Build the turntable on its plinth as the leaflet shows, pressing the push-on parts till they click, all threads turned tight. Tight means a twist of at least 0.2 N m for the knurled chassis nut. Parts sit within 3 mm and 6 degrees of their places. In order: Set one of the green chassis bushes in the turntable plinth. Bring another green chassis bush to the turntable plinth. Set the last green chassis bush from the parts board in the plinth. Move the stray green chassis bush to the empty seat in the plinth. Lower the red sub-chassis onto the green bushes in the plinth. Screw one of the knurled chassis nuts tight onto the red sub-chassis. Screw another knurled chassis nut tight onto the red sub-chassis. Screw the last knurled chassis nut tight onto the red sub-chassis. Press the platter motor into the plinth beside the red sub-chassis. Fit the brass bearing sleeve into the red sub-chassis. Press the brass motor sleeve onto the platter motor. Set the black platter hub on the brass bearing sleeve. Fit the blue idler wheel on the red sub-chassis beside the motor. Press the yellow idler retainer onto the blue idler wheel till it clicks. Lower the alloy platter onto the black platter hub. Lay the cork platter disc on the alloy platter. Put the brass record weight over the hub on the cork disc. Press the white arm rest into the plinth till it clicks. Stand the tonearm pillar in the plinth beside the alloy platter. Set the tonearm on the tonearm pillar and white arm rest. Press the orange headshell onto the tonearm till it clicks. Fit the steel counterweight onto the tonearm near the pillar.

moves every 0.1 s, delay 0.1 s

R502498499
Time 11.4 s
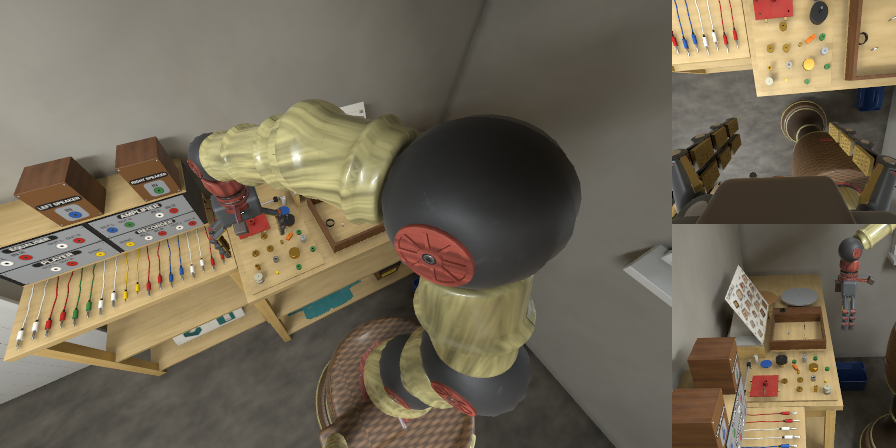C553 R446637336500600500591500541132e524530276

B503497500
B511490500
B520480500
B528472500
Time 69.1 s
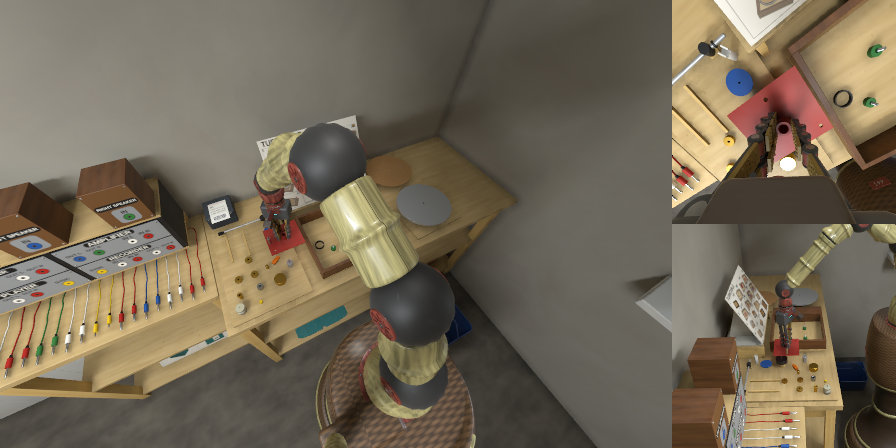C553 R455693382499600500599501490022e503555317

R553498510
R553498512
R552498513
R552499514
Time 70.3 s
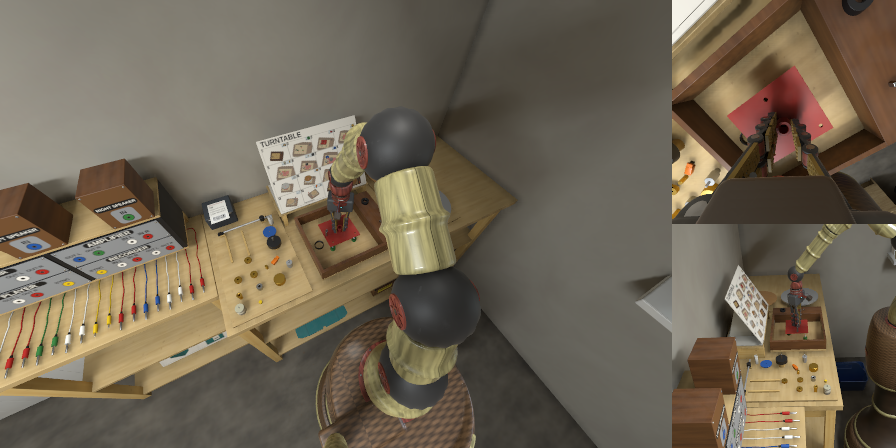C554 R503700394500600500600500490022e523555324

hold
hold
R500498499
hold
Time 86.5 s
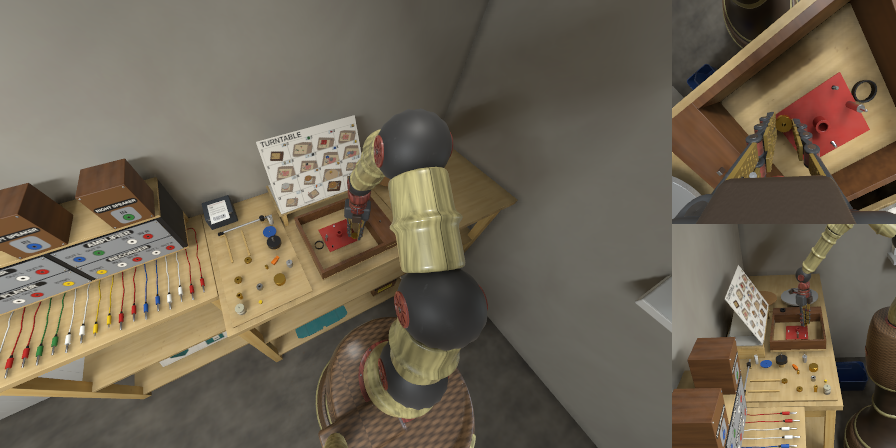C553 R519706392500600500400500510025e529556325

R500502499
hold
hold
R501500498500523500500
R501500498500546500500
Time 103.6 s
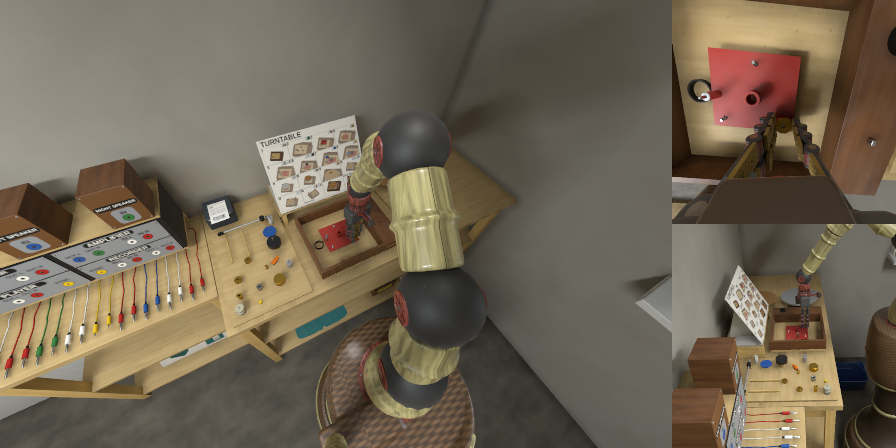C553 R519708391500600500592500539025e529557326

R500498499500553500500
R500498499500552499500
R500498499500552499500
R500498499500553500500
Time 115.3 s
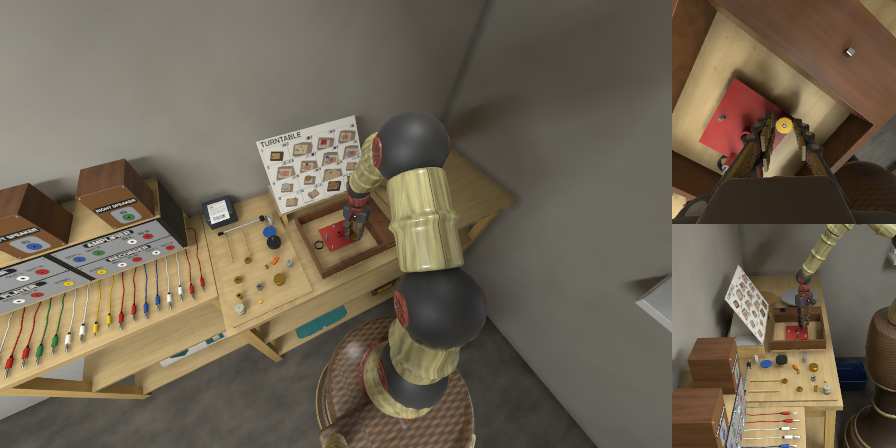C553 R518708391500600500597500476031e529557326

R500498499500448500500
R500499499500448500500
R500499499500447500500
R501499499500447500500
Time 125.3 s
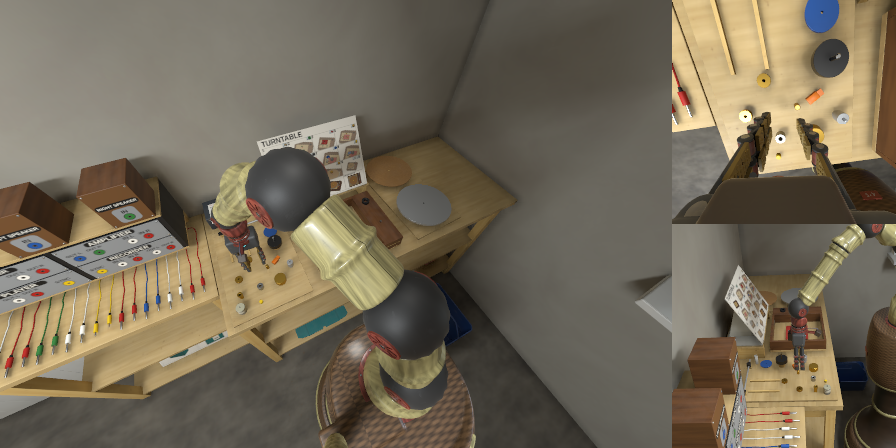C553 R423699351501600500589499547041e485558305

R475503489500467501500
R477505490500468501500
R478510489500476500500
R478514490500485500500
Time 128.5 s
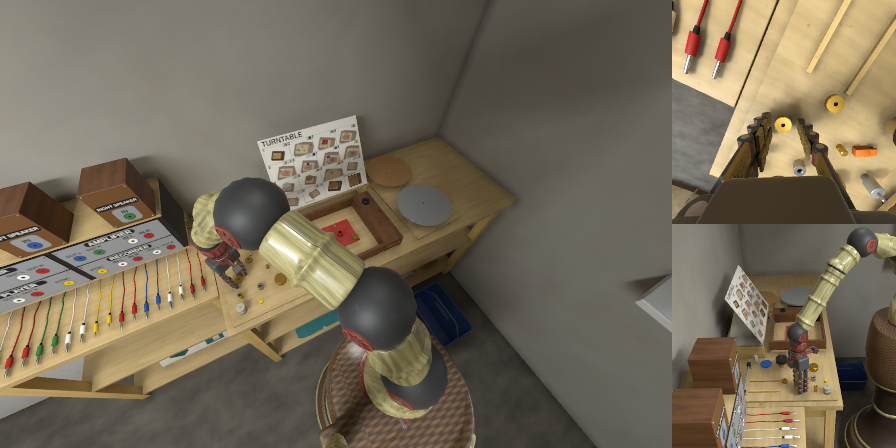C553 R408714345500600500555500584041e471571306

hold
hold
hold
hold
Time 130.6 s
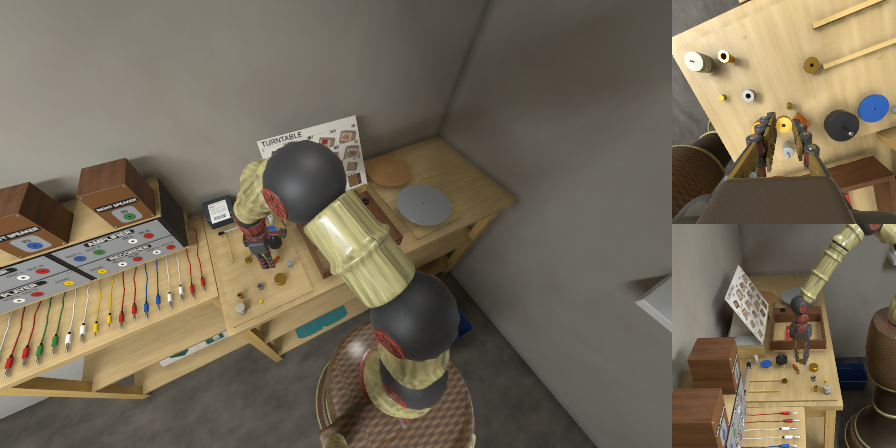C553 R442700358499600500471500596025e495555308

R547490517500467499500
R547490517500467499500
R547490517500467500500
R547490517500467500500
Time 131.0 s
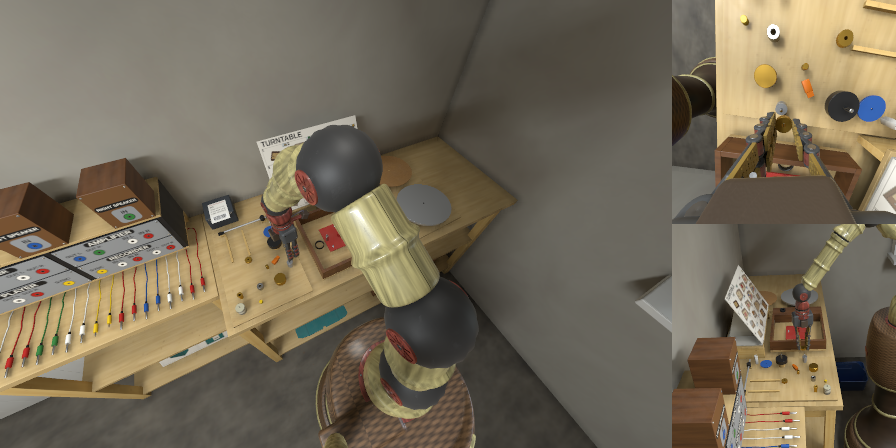C553 R462697366499600500429500571025e506551309

R547489517501467499500
R546490517501466499500
R543491516501466499500
R539495514500467499500
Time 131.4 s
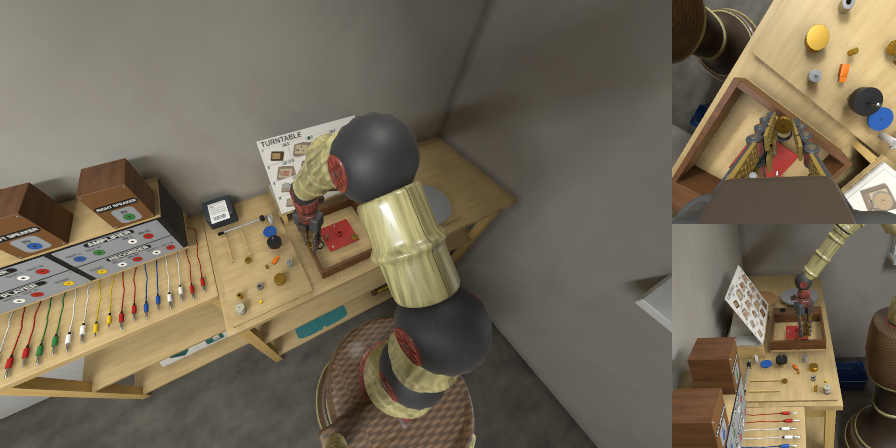C553 R481693374499600500404499527025e515548310

R535498513500469499500
R532504512500476500500
R528509510500485500500
R518512506501493500500
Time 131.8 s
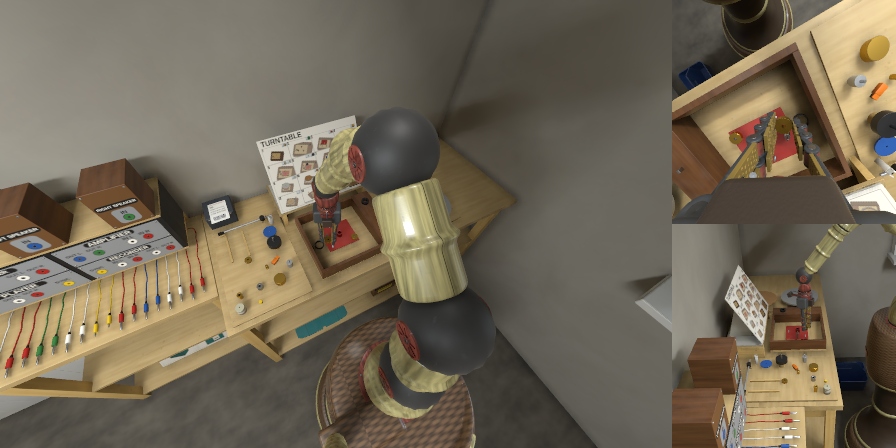C553 R495695379499600499400499492025e520549313

R508512503
R503510499
R501506499
Re496502509
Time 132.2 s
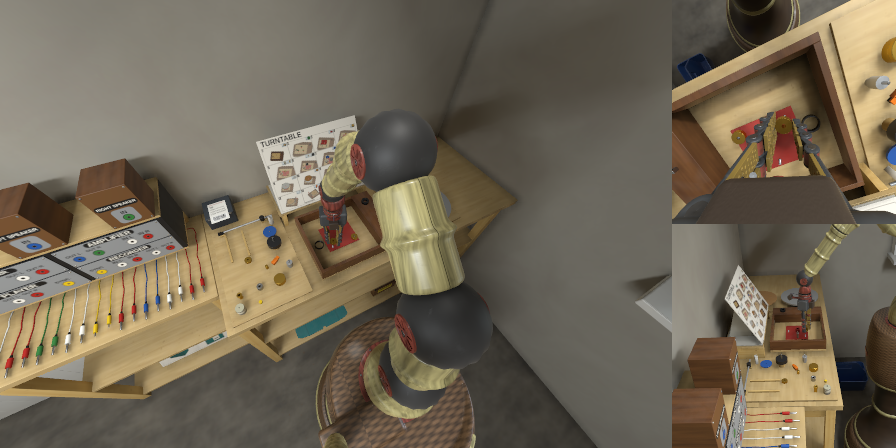C553 R497700380500600500401500490025e520551316

R500500499
hold
hold
hold
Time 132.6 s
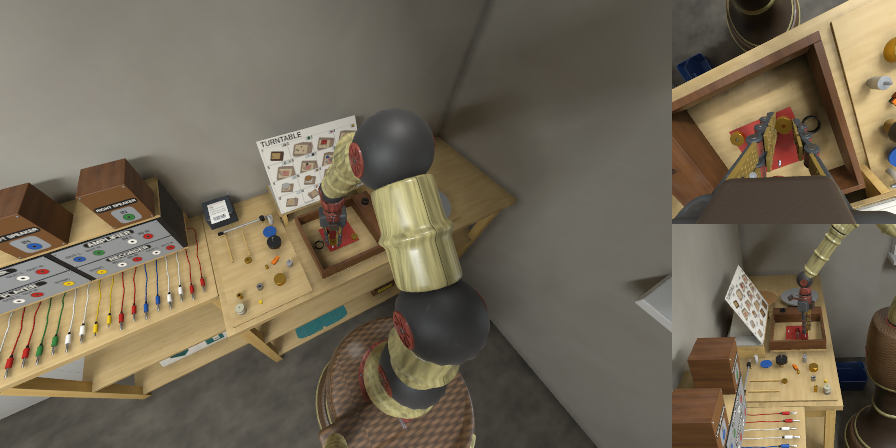C553 R496701380500600500400500490025e520551316

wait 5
R501503500
R501508501
R501508500
R501505500
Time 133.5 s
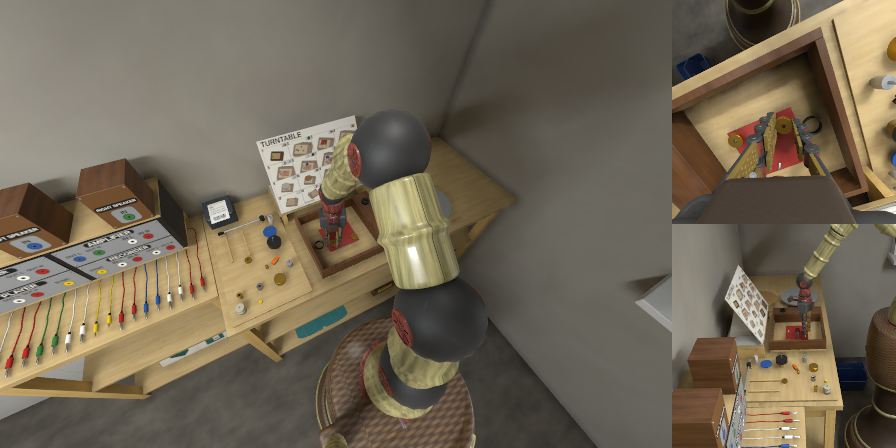C553 R496704380500600500400500490025e519553318

R501504499
R501504499
hold
R501500499
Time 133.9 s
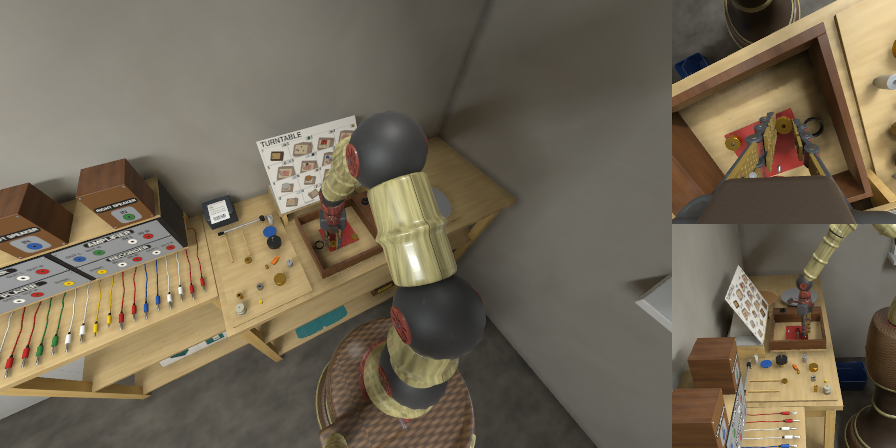C553 R496706380500600500400500490025e519554320

hold
hold
R501501499
R501503499
R501503499
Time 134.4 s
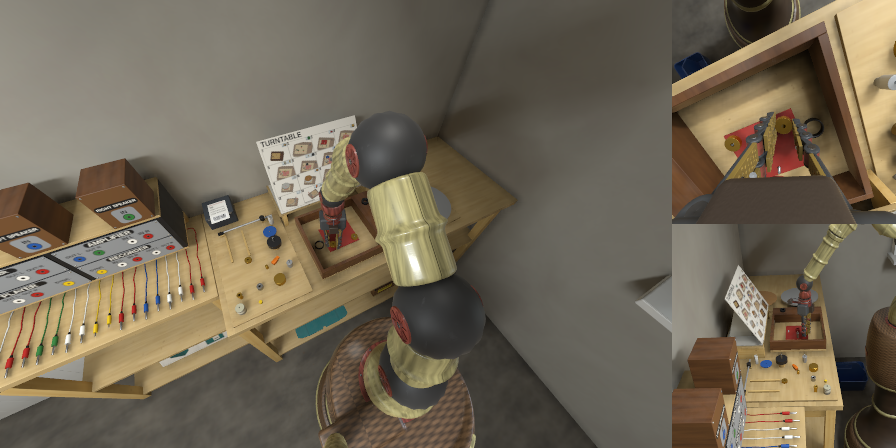C553 R496707380500600500400500490025e519554320

hold
hold
R501498500500522500500
R502498500500544499500
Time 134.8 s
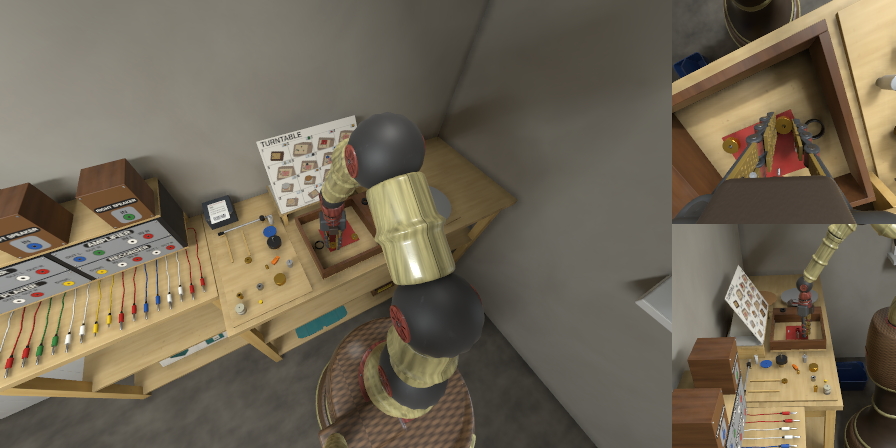C553 R496707380500600500400500494025e519555320

R502498500500552499500
R502498499500553500500
R502498499500553499500
R502498499500553499500
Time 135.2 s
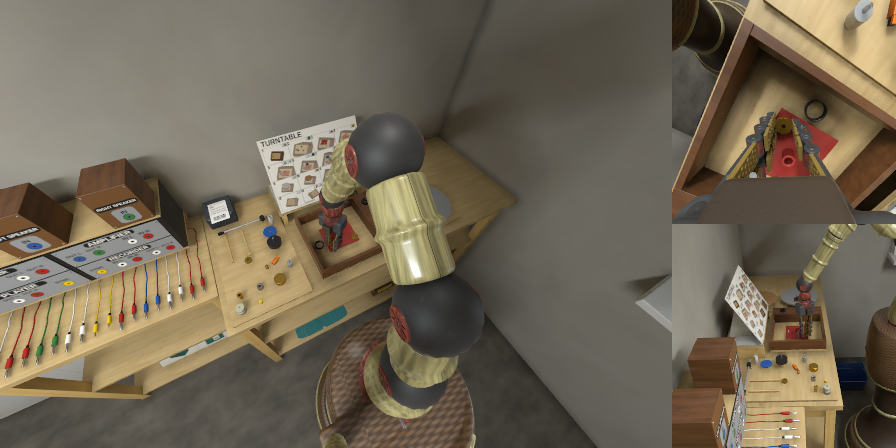C553 R497707380500600501425499566025e519555320

R502498499500553500500
R502498499500553500500
R502498499500553499500
R502498499500553500500
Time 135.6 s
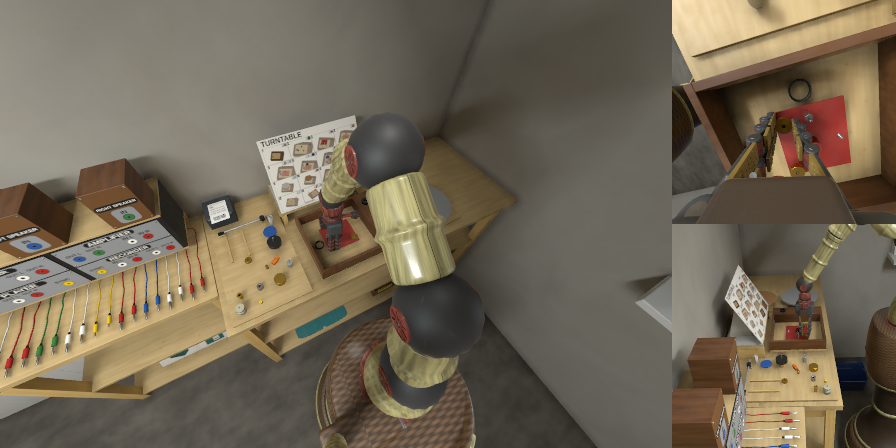C553 R497707380500600501495499600025e519555320

R502498499500553500500
R502499499500553499500
R501499499500553499500
R501499499500552500500
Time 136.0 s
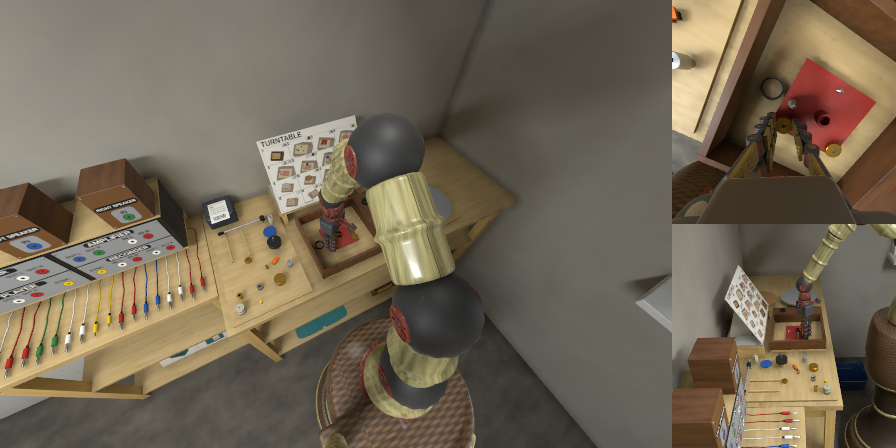C553 R497707380501600500568500573025e518555321

R501499499501552500500
R501499499501549499500
R501499499500531500500
R501498499500511500500
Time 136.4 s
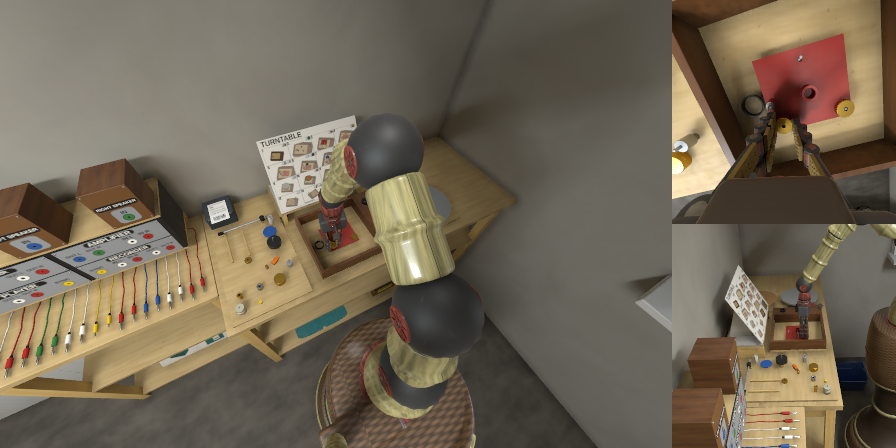C553 R497707380500600500600500509025e518555321

hold
hold
R501499499500500500510
R501499499500500500506
hold
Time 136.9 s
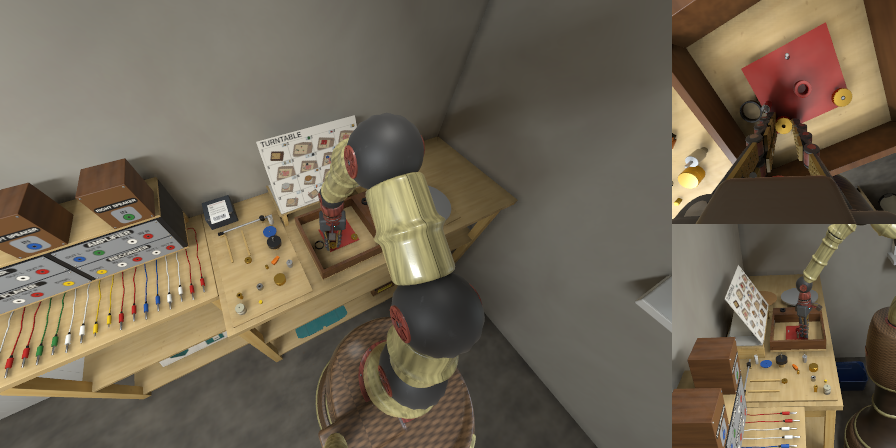C553 R497707380500600500600500505025e518555320

hold
hold
hold
R501498500500496500500
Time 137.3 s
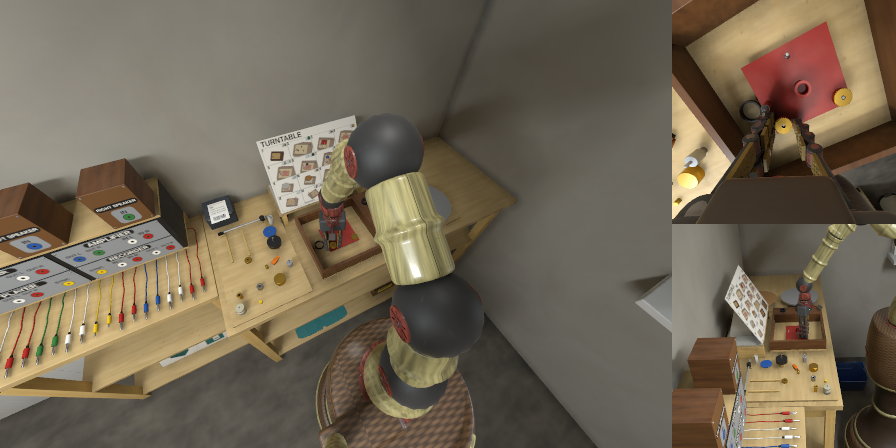C553 R497708380500600500600500505031e518555321

R501498500500477500500
R501498500500457500500
R500498499500447500500
R500498499500445500500
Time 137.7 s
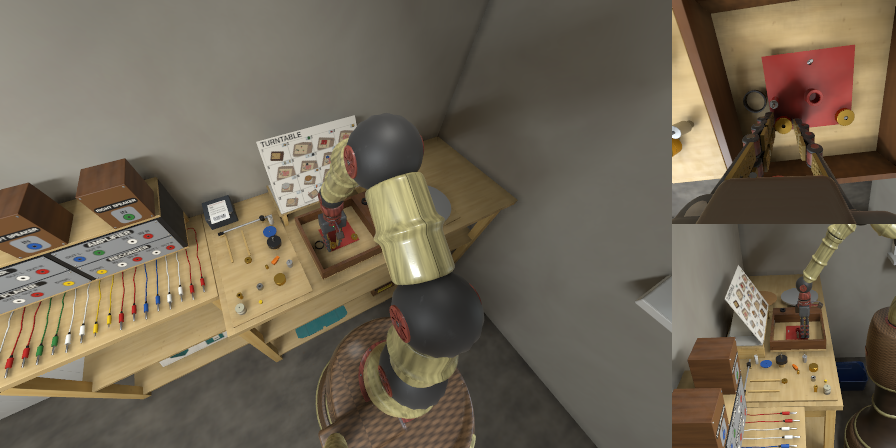C553 R496707380501600500583499556031e518555320

R501498499500445500500
R501498499500445500500
R501498500499445501500
R501498500499445501500
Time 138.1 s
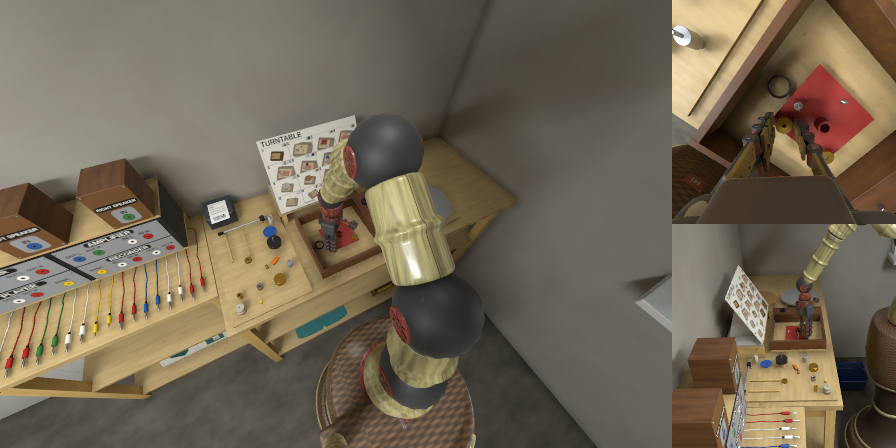C553 R496707380501600500514500599031e518555320

R502498500500445500500
R501498499500445500500
R501498498500445501500
R501498499500445501500
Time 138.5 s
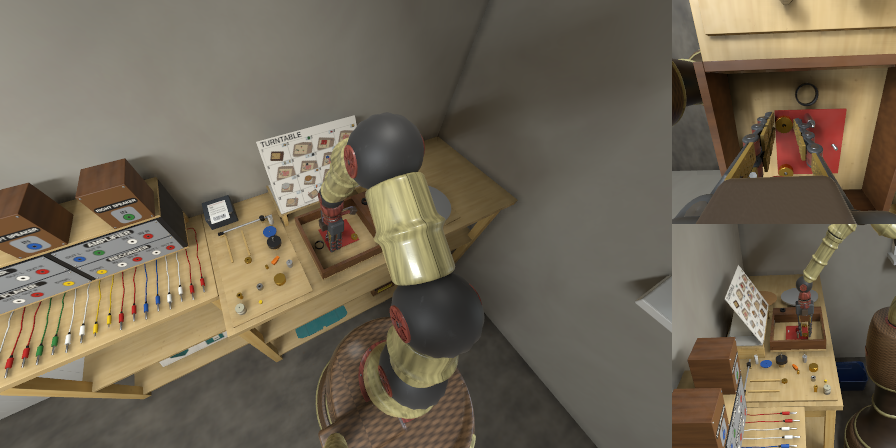C553 R497707380500600500437500577031e519555320

R501498499500445500500
R501498500500449500500
R501499500500468500500
R501499499
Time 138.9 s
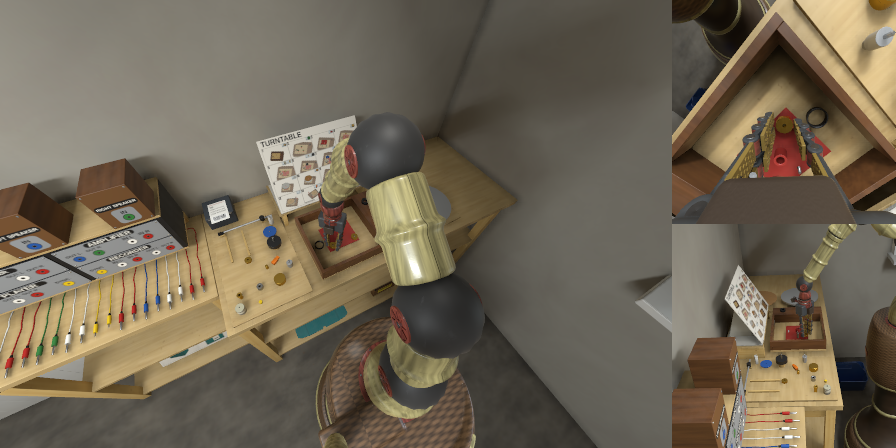C553 R497707380500600500402500520031e519555320

hold
R501498499500500501500
hold
hold
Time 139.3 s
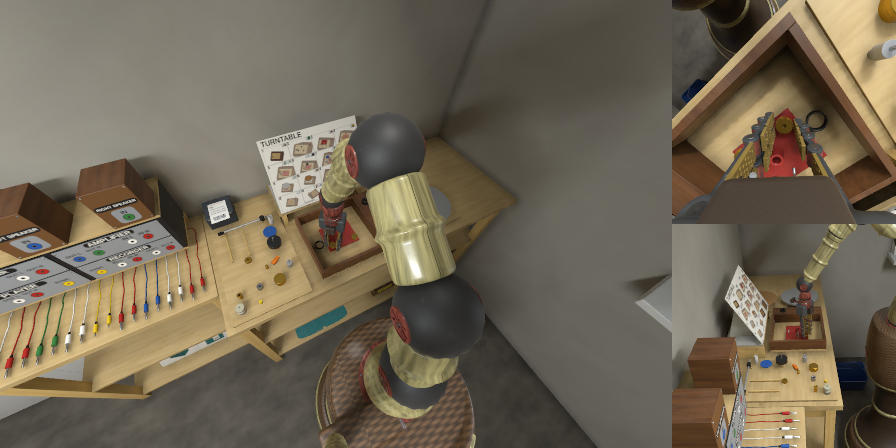C553 R497707380500600500402500518031e519554320

hold
hold
R500499499
hold
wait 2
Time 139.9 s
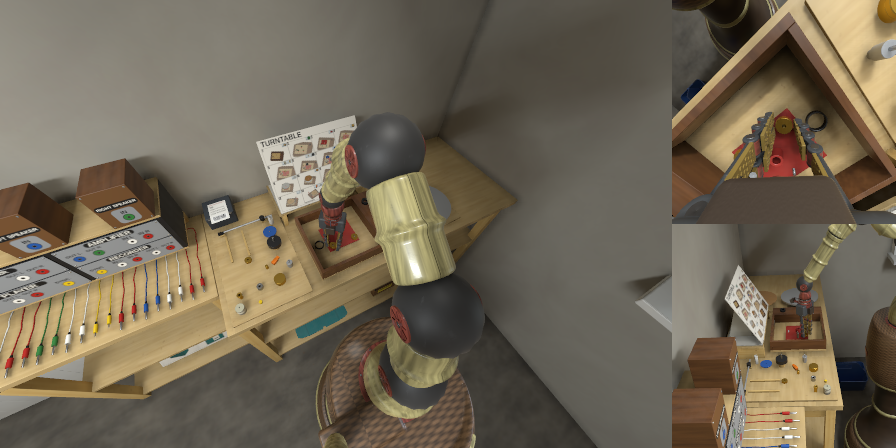C553 R496707380500600500402500518031e519555320

R501498499500500500490
hold
hold
hold
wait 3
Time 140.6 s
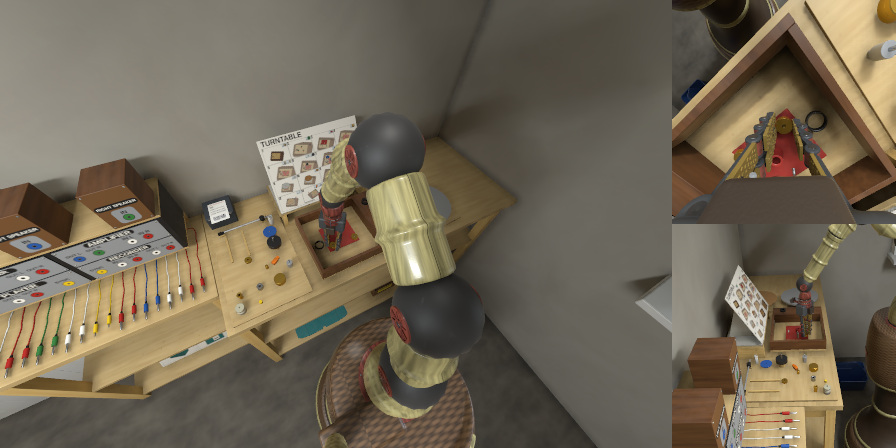C553 R496707380500600500402500518026e519555320

R501499500500500500494
R501499500500512500500
R501499500501534500500
R501499500501550500500
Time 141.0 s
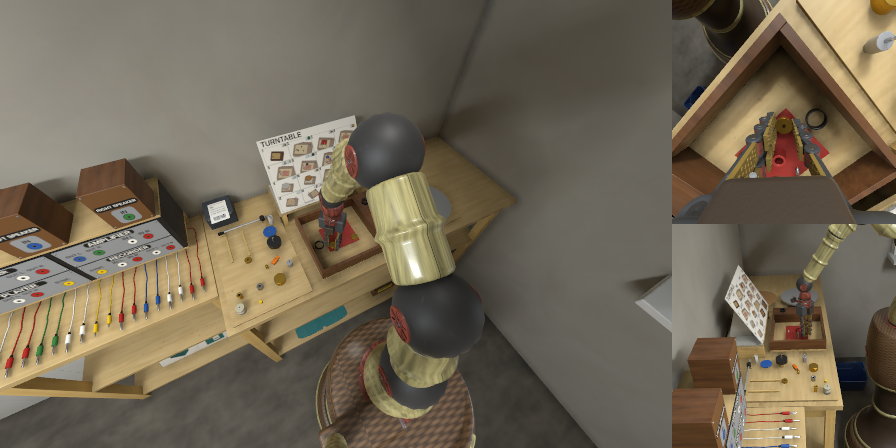C553 R496707380500600500409500541025e519555320

R501499500500555499500
R501499499500555500500
R501499499500555500500
R501499499500555500500
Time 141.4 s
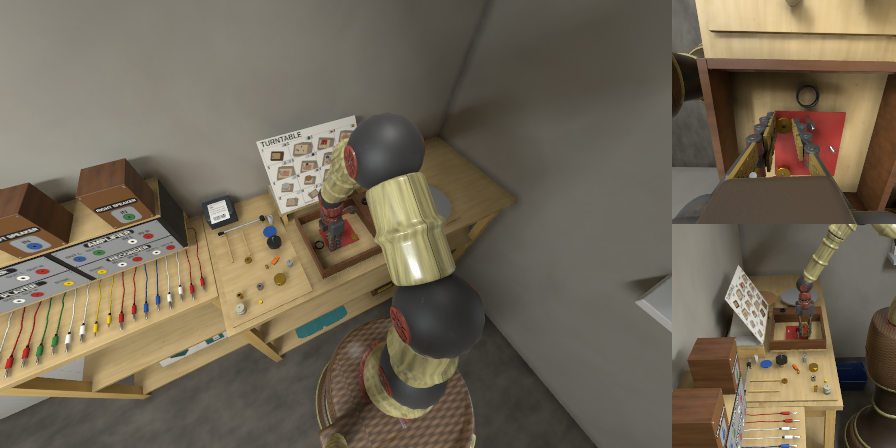C553 R496707380500600500468500595025e518555320

R501499499500555500500
R501499499500555500500
R501499499500555500500
R501499499500555499500
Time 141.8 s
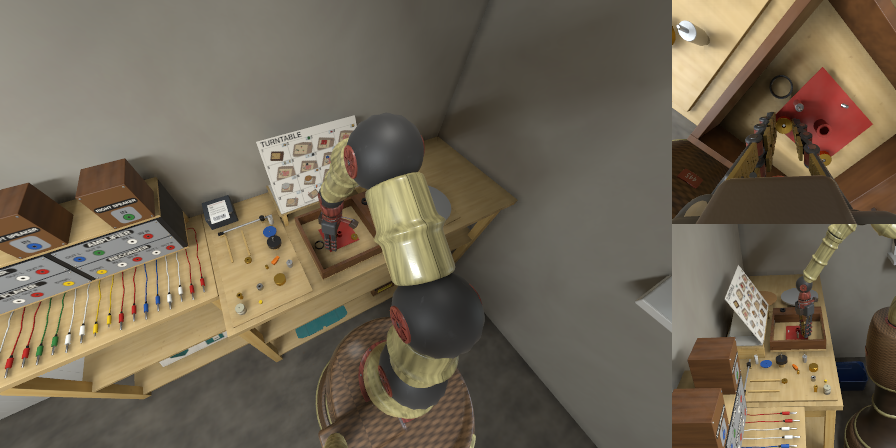C553 R496707380500600500548500588025e518555320

R501499499500555499500
R501499499501555500500
R501499498501555500500
R501499498500543500500
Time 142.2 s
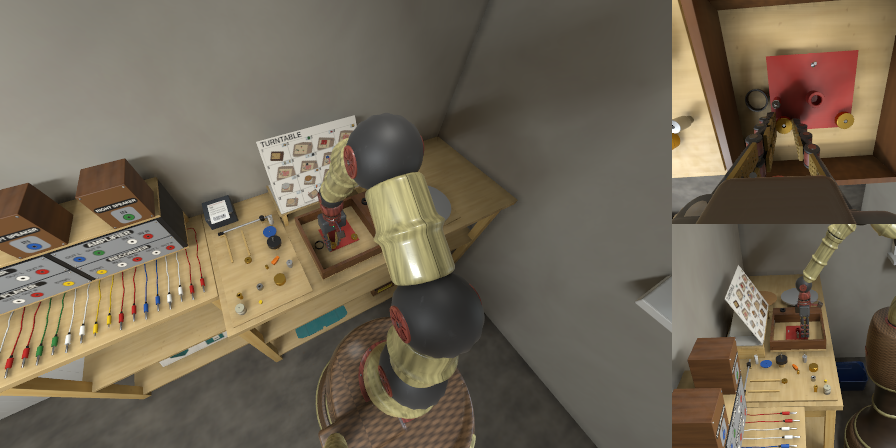C553 R496707380501600500597499523025e518555320

R501499498500521500500
hold
hold
R501499498499500500510
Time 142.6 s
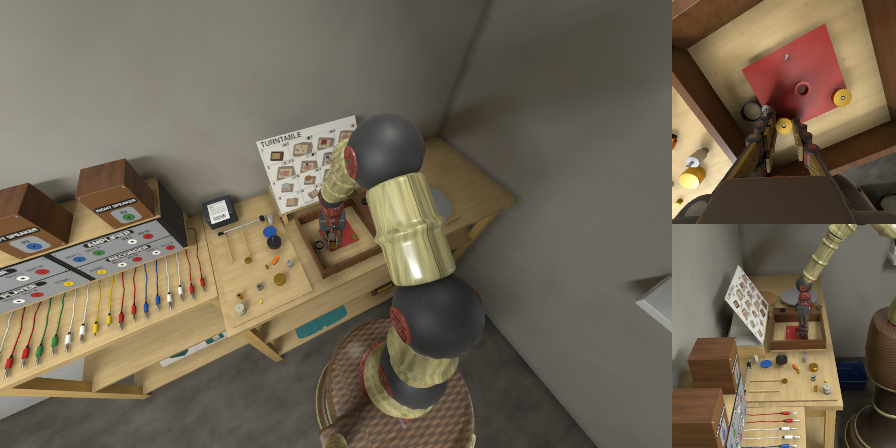C553 R496707380500600500600500505025e518555320

R501499498499500500506
R501499498500499500500
hold
R500498500500496500500
